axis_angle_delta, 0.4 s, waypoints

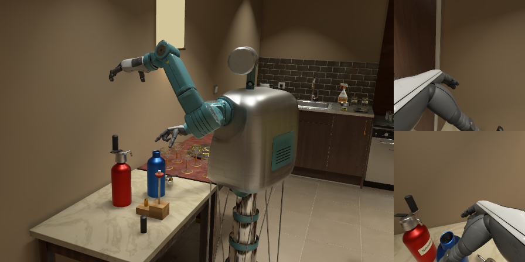R 448 134 1139, 7 77 -63, 100 -8 2, 72, tips 15 -12 123, 15 106 124, 6 44 77. L 254 492 1514, 70 -31 -64, -48 -87 -11, 96, tips 15 12 123, 21 -106 124, 4 -106 125. Base. Camera -866 1311 1668, 65 -71 -25, -73 -68 3

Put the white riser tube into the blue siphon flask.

right position: -0.8 1.3 0.4; rotation: 0.22 -0.12 0.97 3.6; gripper: 5.8; thumb: 0.0 1.2 0.2; index: 0.0 -0.8 0.2; middle: 0.0 -0.1 -0.2
left position: 0.0 0.0 0.0; rotation: -0.27 -0.95 0.15 0.2
base: 0.0 -0.1 0.0
